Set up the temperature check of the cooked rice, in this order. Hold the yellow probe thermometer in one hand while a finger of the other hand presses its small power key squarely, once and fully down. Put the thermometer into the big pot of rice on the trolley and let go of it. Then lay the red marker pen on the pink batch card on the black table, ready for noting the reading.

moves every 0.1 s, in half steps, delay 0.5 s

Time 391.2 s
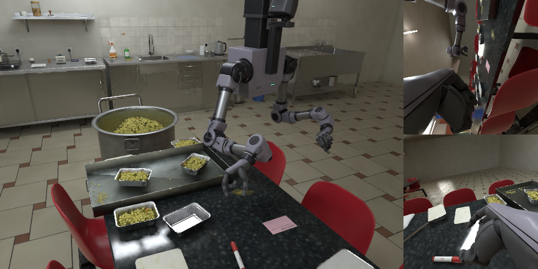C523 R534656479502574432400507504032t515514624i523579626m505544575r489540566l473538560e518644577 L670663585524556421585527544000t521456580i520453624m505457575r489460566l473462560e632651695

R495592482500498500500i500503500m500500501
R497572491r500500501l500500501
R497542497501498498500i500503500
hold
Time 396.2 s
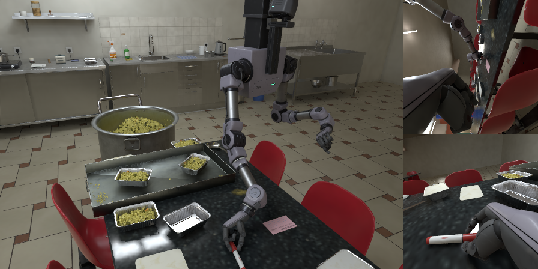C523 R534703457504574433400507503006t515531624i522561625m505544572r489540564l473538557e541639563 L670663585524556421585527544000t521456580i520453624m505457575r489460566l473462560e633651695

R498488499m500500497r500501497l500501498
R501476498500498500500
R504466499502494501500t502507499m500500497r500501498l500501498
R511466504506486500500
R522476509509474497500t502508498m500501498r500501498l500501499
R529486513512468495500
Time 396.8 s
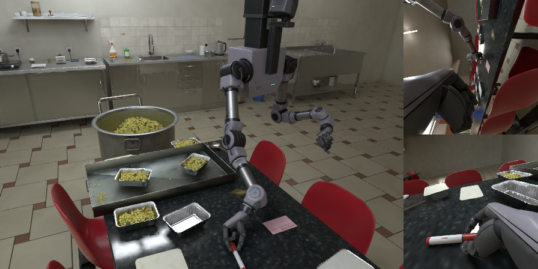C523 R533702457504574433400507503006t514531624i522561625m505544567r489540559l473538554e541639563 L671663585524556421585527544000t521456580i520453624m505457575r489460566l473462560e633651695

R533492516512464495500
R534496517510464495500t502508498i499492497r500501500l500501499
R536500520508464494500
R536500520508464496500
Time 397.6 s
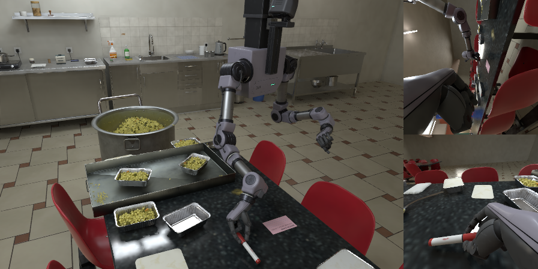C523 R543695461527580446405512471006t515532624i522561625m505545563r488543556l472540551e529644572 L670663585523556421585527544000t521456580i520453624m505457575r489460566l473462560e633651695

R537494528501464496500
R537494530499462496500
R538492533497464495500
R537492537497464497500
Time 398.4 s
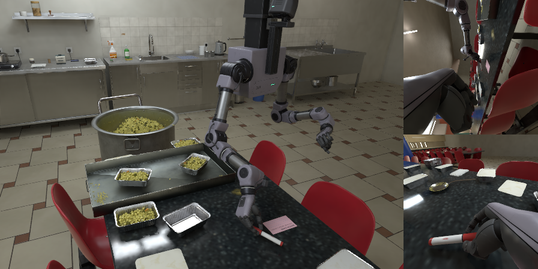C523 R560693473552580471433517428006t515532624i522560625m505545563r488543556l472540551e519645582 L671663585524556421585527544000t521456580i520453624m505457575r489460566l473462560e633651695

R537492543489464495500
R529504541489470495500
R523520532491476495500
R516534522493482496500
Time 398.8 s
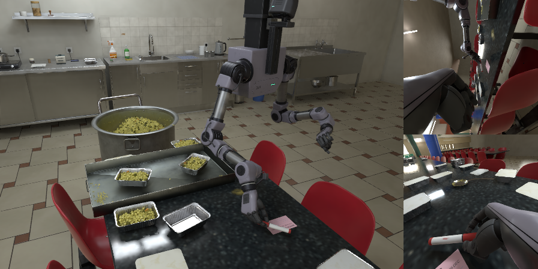C523 R569691482560578482454515412006t515532624i522560625m505545563r488543556l472540551e514646587 L670663585524556421585527544000t521456580i520453624m505457575r489460566l473462560e633651695

R507542511
R501540504
R499534502
R500524500
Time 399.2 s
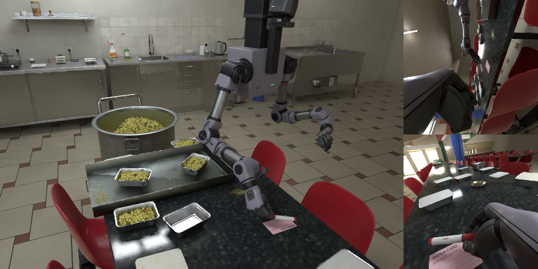C523 R576691491566575491477509403006t515532624i522560625m505545563r488543556l472540551e512646592 L670663585524556421585527544000t521456580i520453624m505457575r489460566l473462560e633651695

R501518498
R501510498
hold
hold
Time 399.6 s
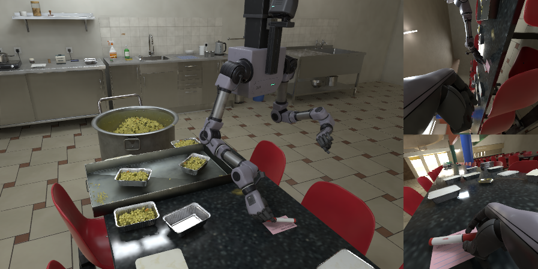C523 R577699493567574493483507402006t515532624i522560625m505545563r488543556l472540551e515647593 L670663585524556421585527545000t521456580i520453624m505457575r489460566l473462560e632651695

Rt502506499i499494499
Rt501502500i500498500
Rt500499500i500500499
Ri500500499
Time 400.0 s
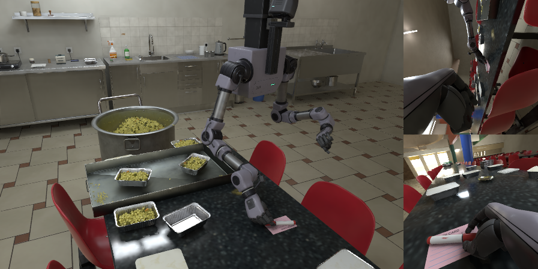C523 R578702493567574493483507402006t515532624i522560625m505545563r488543556l472540551e516648593 L670663585524556421585527545000t521456580i520453624m505457575r489460566l473462560e633651695

Ri500501500
Rt500499499i500501500
Rt500497500i500503500
Rt500493500i501507500m500499503r500499503l500499502
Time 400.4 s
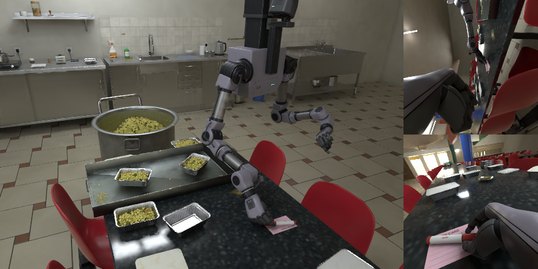C523 R578702493567574493483507402007t515531625i522561625m505545563r488543556l472540551e516648593 L670663585524556421585527544000t521456580i520453624m505457575r489460566l473462560e633651695

Rt500490500i501510500m500499507r500499505l500499504
Rt500489500i501512500m500498507r500499505l500499504
Rt500489500i501512500m500500506r500499505l500499505
Rt500489500i501511500m500500504r500499504l500499504
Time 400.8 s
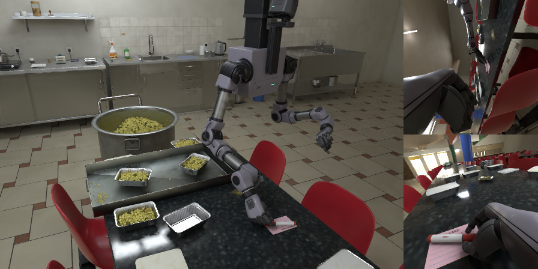C523 R578702493567574493483507402010t515529624i522563625m505545563r488543556l472540551e516648593 L670663585524556421585527544000t521456580i520453624m505457575r489460566l473462560e633651695

Rm500501503r500498504l500499504
hold
Rm500500501
hold
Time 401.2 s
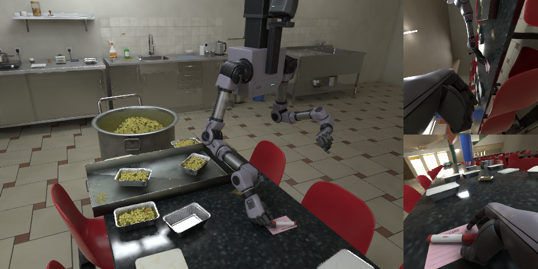C523 R578702493567574493483507402028t515517624i523576625m505543571r488542562l473539555e516648593 L670663585524556421585527544000t521456580i520453624m505457575r489460566l473462560e633651695

hold
hold
hold
hold
hold
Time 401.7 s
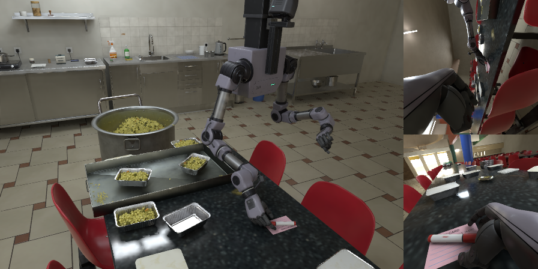C523 R578702493567574493483507402039t515509624i524583625m505543574r489540566l473538559e516648593 L670663585524556421585527544000t521456580i520453624m505457575r489460566l473462560e633651695

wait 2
R496492499
R494482498
R489466496
R481452494
R471432493500502500500
R461414492497502501500
R460404494497502501500
R466404500
R477414505501498498500
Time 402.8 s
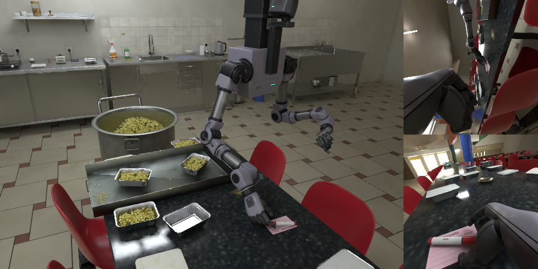C523 R576697492567574493482507402039t515509624i524583625m505543574r489540566l473538559e511646592 L671663585524556421585527544000t521456580i520453624m505457575r489460566l473462560e633651695

R488426511
R496446513503498499500
R501462511
R500480506502498501500
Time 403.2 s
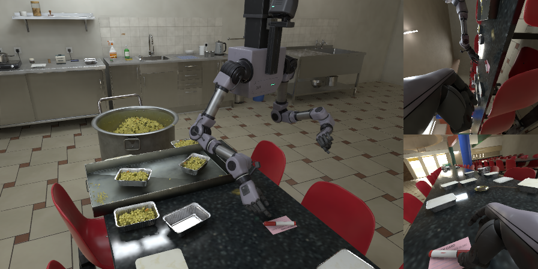C523 R568679491566574491481506402039t515509624i524583625m505543574r489540566l473538559e494636588 L670663585523556421585527544000t521456580i520453624m505457575r489460566l473462560e633651695

hold
hold
hold
hold
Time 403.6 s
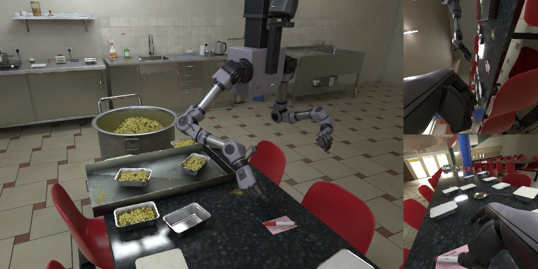C523 R566665494567574493482507402039t515509624i524583625m505543574r489540566l473538559e482625583 L670663585523556421585527544000t521456580i520453624m505457575r489460566l473462560e633651695

hold
hold
hold
hold
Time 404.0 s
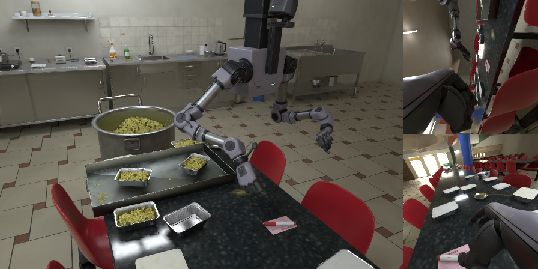C523 R566663494567574494482507402039t515509624i524583625m505543574r489540566l473538559e481623582 L670663585524556421585527544000t521456580i520453624m505457575r489460566l473462560e633651695

hold
hold
hold
hold
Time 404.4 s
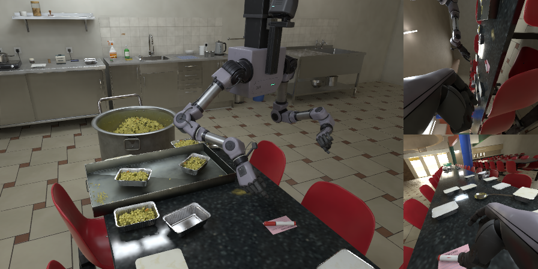C523 R566663494567574494482507402039t515509624i524583625m505543574r489540566l473538559e481623582 L670663585524556421585527544000t521456580i520453624m505457575r489460566l473462560e633651695

hold
hold
hold
hold
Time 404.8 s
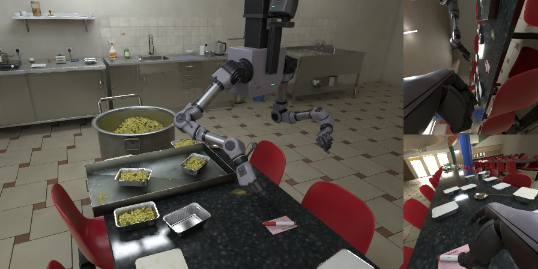C523 R566663494567574494482507402039t515509624i524583625m505543574r489540566l473538559e481623582 L670663585524556421585527544000t521456580i520453624m505457575r489460566l473462560e633651695

done
